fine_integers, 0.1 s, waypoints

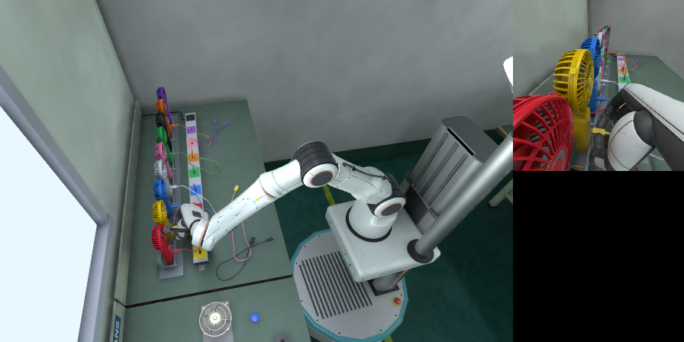R 783 -185 61, 52 -14 -84, -22 -98 2, 0, tips 23 52 154, 26 80 156, 9 64 89, -14 61 79, -31 60 72. Base. Camera 615 476 1137, -15 -62 -77, -97 25 -1
78260,-18471,6082,29189,-3073,8550,0,2256,5248,15411,2588,7996,15603,901,6402,8866,-1450,6117,7932,-3114,5962,7190,0,0,0

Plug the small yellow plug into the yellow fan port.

78582,-18412,6171,29239,-3027,8450,51,2645,7068,14495,2891,6294,14693,903,6405,8859,-1484,6162,7899,-3021,5891,7277,9,62,1
